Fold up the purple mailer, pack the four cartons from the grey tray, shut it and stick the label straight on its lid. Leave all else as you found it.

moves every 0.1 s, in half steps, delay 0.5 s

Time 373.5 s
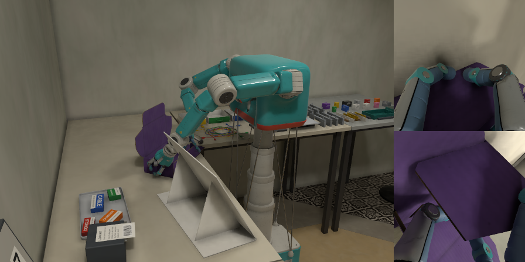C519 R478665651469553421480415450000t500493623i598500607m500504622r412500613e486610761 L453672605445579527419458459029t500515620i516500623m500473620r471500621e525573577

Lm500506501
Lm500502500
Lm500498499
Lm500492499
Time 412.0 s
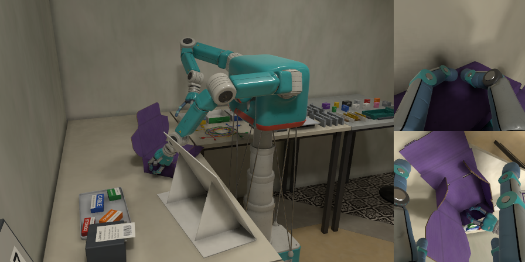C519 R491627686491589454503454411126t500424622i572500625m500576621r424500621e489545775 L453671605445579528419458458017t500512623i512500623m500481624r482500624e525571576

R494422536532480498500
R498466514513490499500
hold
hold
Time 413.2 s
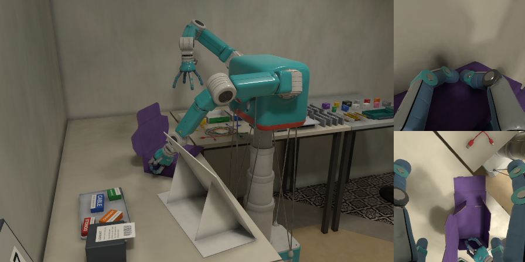C519 R487595703500600500532500405126t500424621i576500622m500576621r424500621e498529775 L453671605445579528419458458013t500510622i510500622m500484623r484500622e525571576

L521496514500508500500i492501496m500510496r509501496
L524494519499508502500t500493496i491501495m500511495r510501495
L531498523500510500500i492501496m500510496r509501496
L533498524500512500500i492501496r509501496e498490506
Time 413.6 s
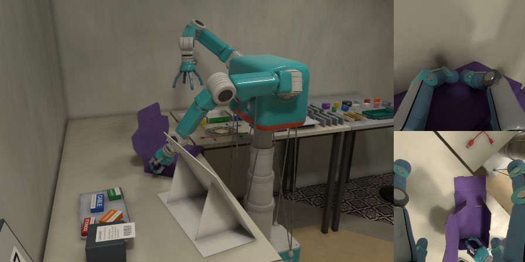C519 R487594703500600500532500405126t500424621i576500622m500576621r424500621e498530775 L453670605445579528419458458013t500510622i510500622m500484623r484500622e525570577

L533498522500510500500i492501496r509501496e502488501
L532498521500510500500i492501496r509502496e502490499
L526496520500508500500i492502496r509502496e501496498
L522498517500506500500i492502496m501510495r509502496e500498500
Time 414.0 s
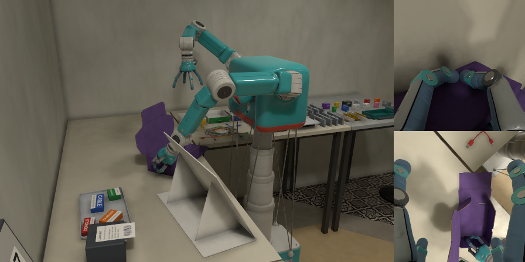C519 R487594703500600500532500405126t500424621i576500622m500576621r424500621e498531775 L458670609447579531417458463012t500510622i510500622m500484623r484500622e524566580

Li492502496m501510495r509502496e499498502
L505498504500502500500i492502496m501510495r509502496
L502496501i492502496m501510495r509502496
Li492502496r509502496
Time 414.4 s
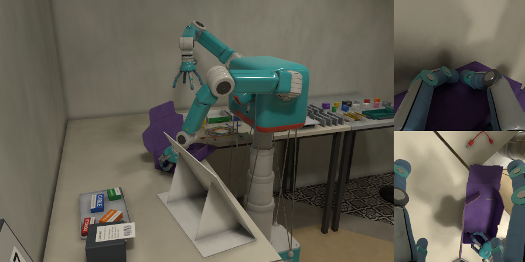C519 R487594703500600500532500405126t500424621i576500622m500576621r424500621e498531775 L465670614450579535414459470012t500510622i510500622m500484623r484500622e524564580

Lt500495498i494501497m501507497r507501497
Lt500498499i498500499m500503499r502500499
Lt500501500i501500500m500499500r499500500
Lt500502500i502500500m500498500r498500500
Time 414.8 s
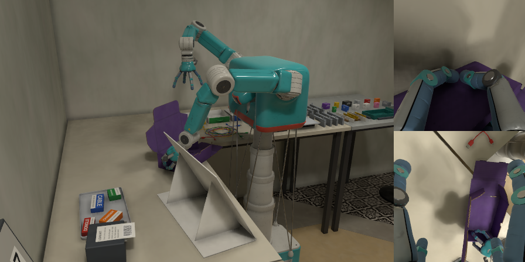C519 R487594703500600500532500405126t500424621i576500622m500576621r424500621e498531775 L467670616451579536413459472012t500510622i510500622m500484623r484500622e524564581

Lt500503500i503500500m500497500r497500500
Lt500504500i504500500m500496500r496500500
Lt500516500i515500500m500488500r487500500
Lt500514501i513500501m500486500
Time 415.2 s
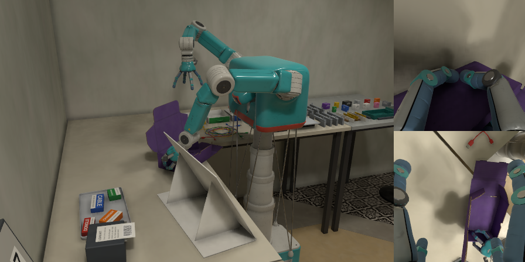C519 R487594703500600500532500405126t500424621i576500622m500576621r424500621e498531775 L467670615451579536413459472013t500510622i510500622m500483623r484500622e524564581

Li511500501m500487499r493500500
Lt500503500m500491499r500500501
hold
hold
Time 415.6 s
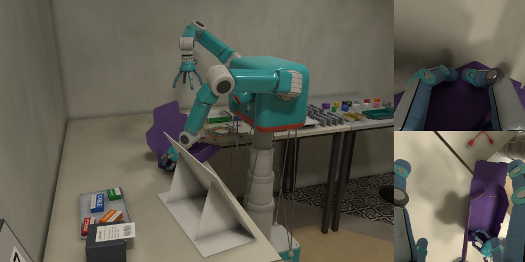C519 R487594703500600500532500405126t500424621i576500622m500576621r424500621e498531775 L467670616451579536413459472022t500514622i514500622m500479623r480500623e524564580

Lm500499501r501500500
Lm500500501
Lm500501501
Lm500502501
